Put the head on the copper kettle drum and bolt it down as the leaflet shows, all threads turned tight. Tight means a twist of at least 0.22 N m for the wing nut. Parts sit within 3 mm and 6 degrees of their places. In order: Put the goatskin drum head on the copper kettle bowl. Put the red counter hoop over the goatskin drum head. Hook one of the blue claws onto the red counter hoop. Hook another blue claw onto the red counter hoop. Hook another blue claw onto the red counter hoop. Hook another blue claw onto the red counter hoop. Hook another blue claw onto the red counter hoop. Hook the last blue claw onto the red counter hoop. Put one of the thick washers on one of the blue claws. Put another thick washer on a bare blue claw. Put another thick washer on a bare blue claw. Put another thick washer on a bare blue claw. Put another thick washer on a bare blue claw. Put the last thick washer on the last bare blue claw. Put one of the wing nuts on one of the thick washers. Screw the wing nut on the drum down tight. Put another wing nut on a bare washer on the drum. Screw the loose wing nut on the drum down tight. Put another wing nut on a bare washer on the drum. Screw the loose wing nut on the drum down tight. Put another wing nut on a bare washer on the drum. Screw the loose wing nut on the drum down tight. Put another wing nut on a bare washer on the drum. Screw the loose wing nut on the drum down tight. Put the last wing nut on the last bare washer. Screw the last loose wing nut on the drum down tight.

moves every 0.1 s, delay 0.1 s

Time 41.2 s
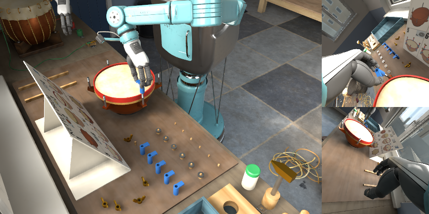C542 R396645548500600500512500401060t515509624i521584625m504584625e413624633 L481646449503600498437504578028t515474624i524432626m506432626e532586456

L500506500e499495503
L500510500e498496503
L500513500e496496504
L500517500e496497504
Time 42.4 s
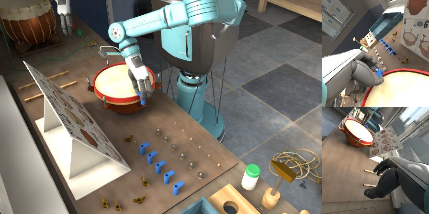C542 R396645548500600500512500401060t515509624i521584625m504584625e412624633 L481659449504600498437504578028t515474624i524432626m506432626e529586458

Lt500496499i500502499m500502499
Lt500499500i500501500m500501500
Lt500501500i500499500m500499500
Lt500501500i500498500m500498500
Lt500502500i500497500m500497500
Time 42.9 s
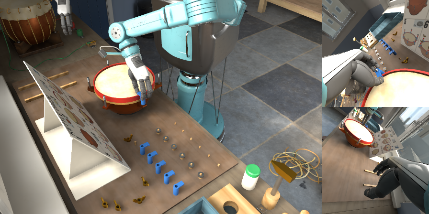C542 R396645548500600500512500401060t515509624i521584625m504584625e412624633 L481659449504600498437504578029t515475625i524431626m506431626e529586458

Lt500503500i500497500m500497500
Lt500507500i500493500m500493500
Lt500506500
Li500496500m500496500
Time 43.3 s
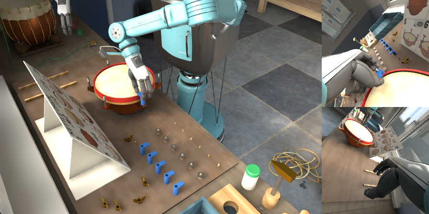C542 R396645548500600500512500401060t515509624i521584625m504584625e412624633 L481659449504600498437504578037t515479625i524427626m506427626e529586458

Li500499500
hold
hold
L500496500
L500487500
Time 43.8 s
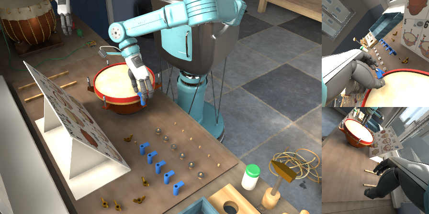C542 R396645548500600500512500401060t515509624i521584625m504584625e412624633 L481659449504600498437504578045t515483625i524423626m506423626e529586458

L497479495500504500500
L491479484500513500500
L488487474501522500500
L492498468501529500500
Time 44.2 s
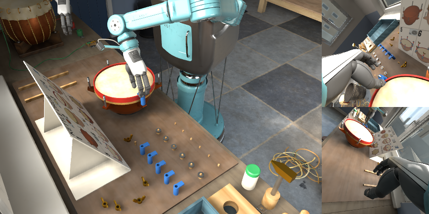C542 R396645548500600500512500401060t515509624i521584625m504584625e412624633 L478651445503600497447504585045t515483625i524423626m506423626e531583458

L498508468500532500500e527501487
L503513471500533500500e531503486
L505515475501534500500e536506485
L506517477501534500500e540514483
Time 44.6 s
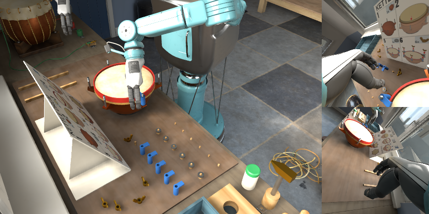C542 R396645548500600500512500401060t515509624i521584625m504584625e412624633 L477655432503600497491503600045t515483625i524423626m506423626e541583453

L507517477501533500500e541521483
L508518477501533501500
L509519477501533501500
L509519477501533501500e535525492
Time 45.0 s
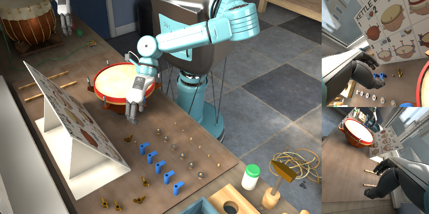C542 R396645548500600500512500401060t515509624i521584625m504584625e412624633 L480662422501600498539501592045t515483625i524423626m506423626e557591446

L509521477501532500500e529526494
L508524479501529500500e521520497
L507524483501524501500
L505521489500516501500
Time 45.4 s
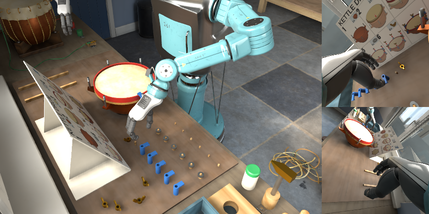C542 R396644548500600500512500401060t515509624i521584625m504584625e412624633 L483671413501600499575500567045t515483625i524423626m506423626e569600443

L502517494500509501500
hold
L500502500
hold
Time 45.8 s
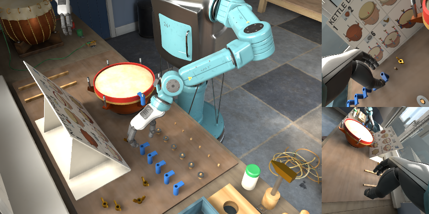C542 R396645548500600500512500401060t515509624i521584625m504584625e412624633 L484677411499600500582501557045t515483625i524423626m506423626e570604442

hold
hold
hold
L501507500500499500500
L501514500
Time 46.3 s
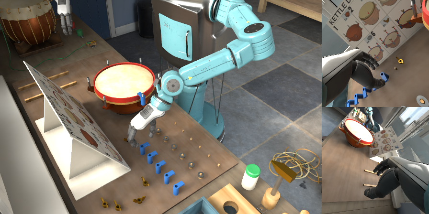C542 R396645548500600500512500401060t515509624i521584625m504584625e413624633 L484677411499600500582501558045t515483625i524423626m506423626e570604442

L501517500500499500500
L501515501
L501511501
L500507500
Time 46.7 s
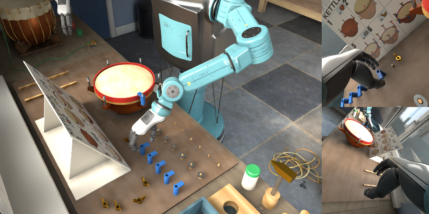C542 R396645548500600500512500401060t515509624i521584625m504584625e412624633 L484684411499600500581501559045t515483625i524423626m506423626e569607442

hold
hold
hold
Lt500494500i500506500m500506500
Lt500488500i500512500m500512500
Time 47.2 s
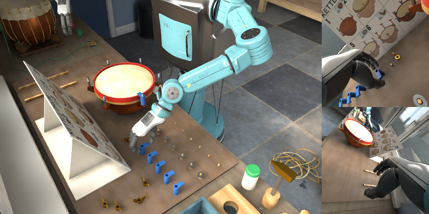C542 R396645548500600500512500401060t515509624i521584625m504584625e412624633 L484685411499600500581501559045t515483625i524423626m506423626e569608442

Lt500496499i500502499m500502499
Lt500492499i499504499m500504499
Lt500492498i499503499m500503498
hold
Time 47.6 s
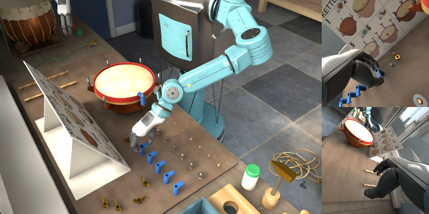C542 R396645548500600500512500401060t515509624i521584625m504584625e412624633 L484685411499600500581501559030t515475624i524430625m506430625e569608442

hold
hold
L500495500t500495499i500502500
L500485500t500496500m500502500
L498471501500498500500e504484502
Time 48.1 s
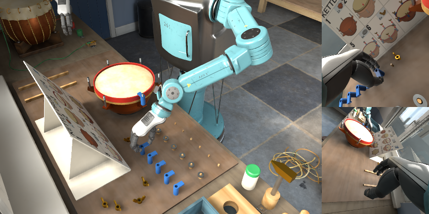C542 R396645548500600500512500401060t515509624i521584625m504584625e412624633 L484684411499600500581501559028t515474624i524431625m506431625e569608442

L496460503500496500500t500496499e503478503
L490454510500492499500t501495498
L481451518500488499500t501494498m500503499
L472454526500485500500t501493499i500503499
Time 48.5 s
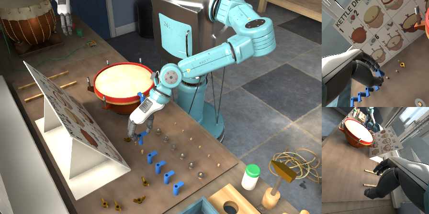C542 R396645548500600500512500401060t515509624i521584625m504584625e413623633 L482669413500600500577501564028t515474624i524431625m506431625e570600443

L466459532500483500500m500504499e466474506
L463464535500482500500e457474510
L461468537500482500500i499504500e452473515
L461472536500484500500
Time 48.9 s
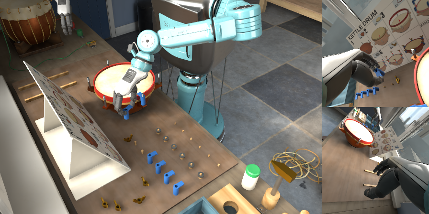C542 R396645548500600500512500401060t515509624i521584625m504584625e412624633 L469651426500600500560501580027t516474624i524432625m506431625e557590446

L463475534500486500500
L467482531500489500500
L472492527500492500500
L480503519500494500500
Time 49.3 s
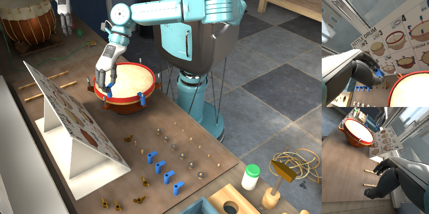C542 R396645548500600500512500401060t515509624i521584625m504584625e412624633 L454641441500600499542501591027t516474624i524432626m506431625e537582454

L489512509e484501508
L496512503500499500500e493502503
L500506500
L500502500
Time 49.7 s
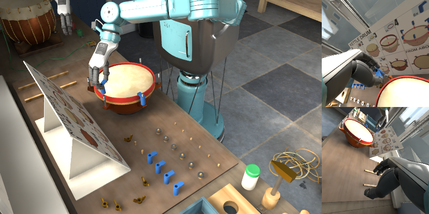C542 R396645548500600500512500401060t515509624i521584625m504584625e412624633 L449644446500600499536500593027t516474624i524432626m506431625e530583458

L500500500t499495499i500502499m500503499
hold
hold
L502502500498501503500t500495499
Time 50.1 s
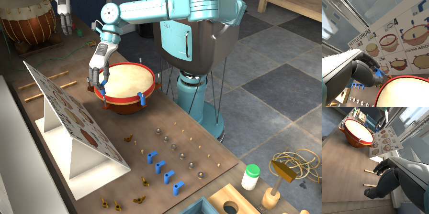C542 R396645548500600500512500401060t515509624i521584625m504584625e412624633 L449644446500600500536500593028t515474624i524432625m506431625e530583458

L503505501497502505500
L502506502498502504500
L500505501
L500506500
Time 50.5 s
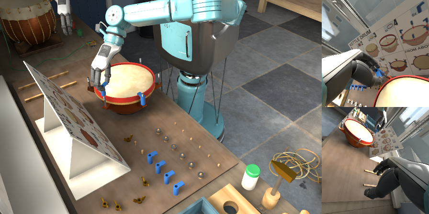C542 R396645548500600500512500401060t515509624i521584625m504584625e412624633 L449646447495600497538505592028t515474624i524432625m506431625e532583457

L501507500
L501510500
L500514500
L499518500
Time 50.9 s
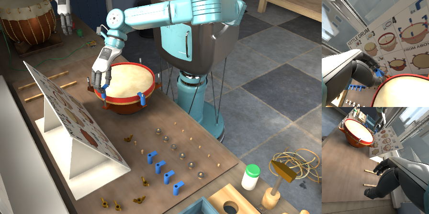C542 R396645548500600500512500401060t515509624i521584625m504584625e412624633 L449649447495600497539505592028t515474624i524432625m506431625e532585456

L500520500
L500516500
L500512500
L500507500e497501501
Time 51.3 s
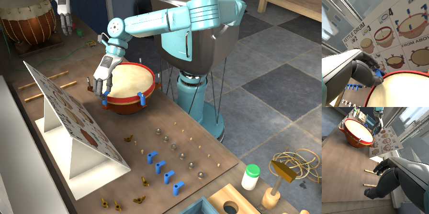C542 R396645548500600500512500401060t515509624i521584625m504584625e412624633 L449657447495600497538505592028t515474624i524432625m506431625e530589455

L500504500
hold
hold
hold
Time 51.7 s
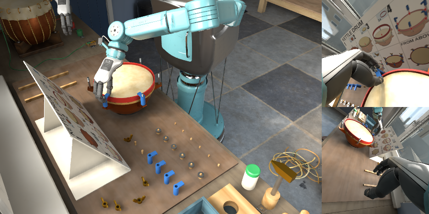C542 R396645548500600500512500401060t515509624i521584625m504584625e412624633 L449659447495600497538505592028t515474624i524432625m506431625e530589455

hold
Lt501498500i500501500m500501500
Lt499500500i500501500m500501500
L500500500t500501500i500499500m500499500
Lt500501500i500498500m500498500
Lt500502500i500497500m500497500
Lt500503500i500497500m500497500
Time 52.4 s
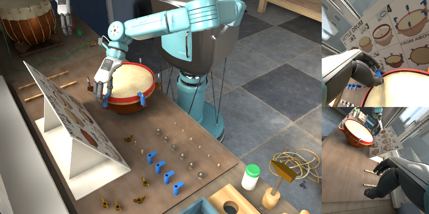C542 R396645548500600500512500401060t515509624i521584625m504584625e412624633 L449659447495600497538505592031t515476625i524431625m506430626e530589455

Lt500507500i500494500m500494500
Lm500496500
hold
hold
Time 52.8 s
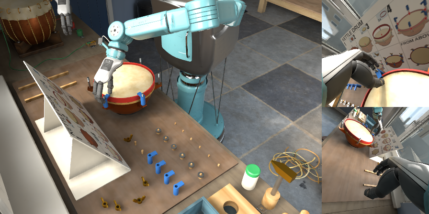C542 R396645548500600500512500401060t515509624i521584625m504584625e412624633 L449659447495600497538505592041t515481625i524425626m506424626e530589455

hold
hold
L500495500
L500485500
L502474498500501500500
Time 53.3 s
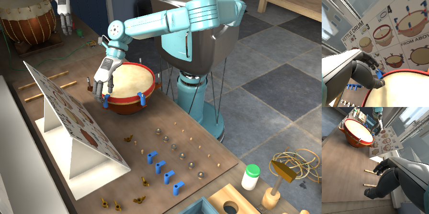C542 R396645548500600500512500401060t515509624i521584625m504584625e412624633 L449657447495600497538505592044t515483625i524424626m506424626e530589455

L505465495500503500500
L514469485500506499500e523486495
L527483472500509499500e537492488
L536501462500512499500e547504482
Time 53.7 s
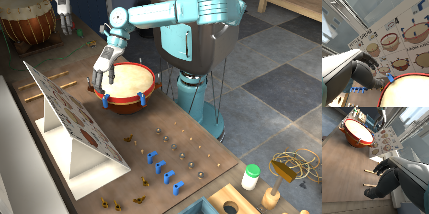C542 R396645548500600500512500401060t515509624i521584625m504584625e412624633 L453645442495600497544505590044t515483625i524424626m506424626e536584454

L539515459500514499500e550514481
L538524460500514498500e547519484
L537526461500514498500e542521488
L537528462501515498500e537522491
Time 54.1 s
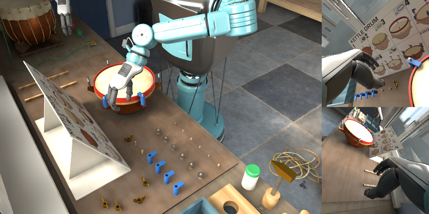C542 R396645548500600500512500401060t515509624i521584625m504584625e413623633 L469652425497600498561504579044t515483625i524424626m506424626e556588447

L536529462501515498500e533521494
L534529464500513499500e528521496
L530527468500511499500e521517498
L525527474500509499500
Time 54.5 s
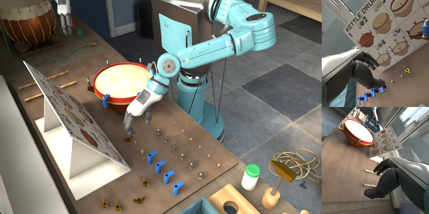C542 R396645548500600500512500401060t515509624i521584625m504584625e412624633 L483664409499600499576502565044t515483625i524424626m506424626e570597444

L518526480500507499500
L512524487500504500500
L506520494500502500500
L503514498
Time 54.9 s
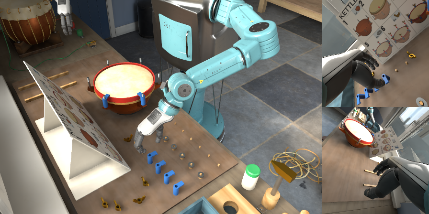C542 R396645548500600500512500401060t515509624i521584625m504584625e412624633 L490674402499600500581501559044t515483625i524424626m506424626e574604443

hold
hold
hold
L500500500500501500500
L500501500
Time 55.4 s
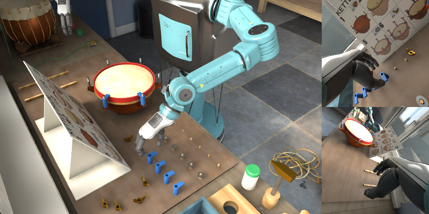C542 R396645548500600500512500401060t515509624i521584625m504584625e412624633 L491677401500600500581501558044t515483625i524424626m506424626e574605442

L500507499500499500500
L501514499500498500500
L501516500
L501514500
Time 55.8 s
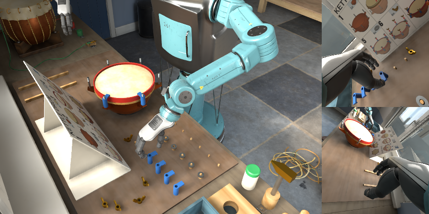C542 R396645548500600500512500401060t515509624i521584625m504584625e412624633 L491680401500600500581501559044t515483625i524424626m506424626e573606442

L500511500
L500508500e500507500
Le501506500
hold
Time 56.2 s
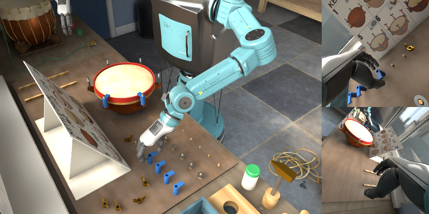C542 R396645548500600500512500401060t515509624i521584625m504584625e412624633 L491685401499600500581501559044t515483625i524424626m506424626e572609442

hold
hold
hold
Lt500493500i500506500m500506500
Li500512500m500512500
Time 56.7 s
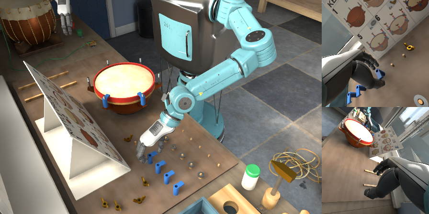C542 R396645548500600500512500401060t515509624i521584625m504584625e412624633 L491685401500600500581501559044t515483625i524424626m506424626e573610442

Lt500493500i500508500m500508500
Lt500494500i499506500m500506500
Lt500498499i499502499m500501499
Lt501494499i499504499m500503499
Lt501492498i499505499m500504498
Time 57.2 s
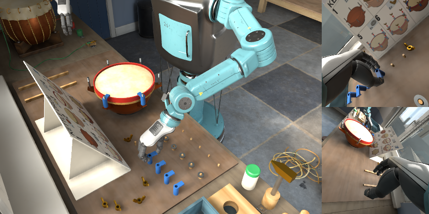C542 R396645548500600500512500401060t515509624i521584625m504584625e412624633 L491685401500600500581501559029t515477625i524433626m506433626e573610442

hold
L500494500t501491498m500504499
L500483500i500505499
L498469502500501500500
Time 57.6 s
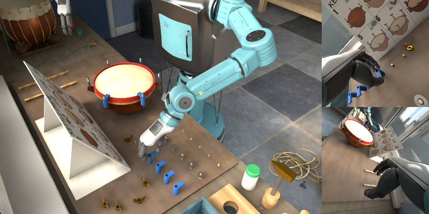C542 R396645548500600500512500401060t515509624i521584625m504584625e412624633 L491683401500600500581500559027t515476624i524433626m506434625e573610442

L497457504500502500500
L491450510500504500500
L483447519500506500500e499477503
L475451528500507499500
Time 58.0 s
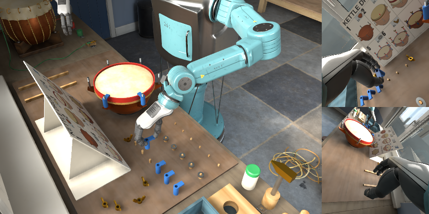C542 R396645548500600500512500401060t515509624i521584625m504584625e412624633 L489665404499600500583501556027t515476624i525434626m506434626e576604443

L468458536500508499500
L463467541500508500500
L460474544500509500500e472483502
L459479546500509500500e469483504
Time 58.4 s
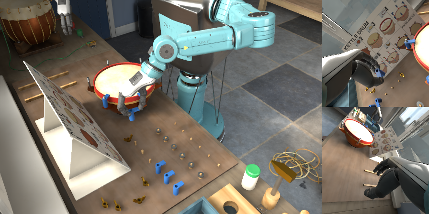C542 R396645548500600500512500401060t515509624i521584625m504584625e412624633 L475648420500600499589501546027t515475624i525434626m506434626e570596444

L458482547500510500500e468486505
L458484547501510501500e464487507
L458485547501509500500
L457486548500509500500
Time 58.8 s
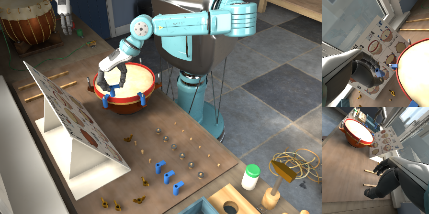C542 R396645548500600500512500401060t515509624i521584625m504584625e412624633 L458641440500600500595500532027t515475624i525434626m506434626e556589446

L457487548500509501500
L459491547500508501500e460491517
L461495544500506500500
L466502538500505500500
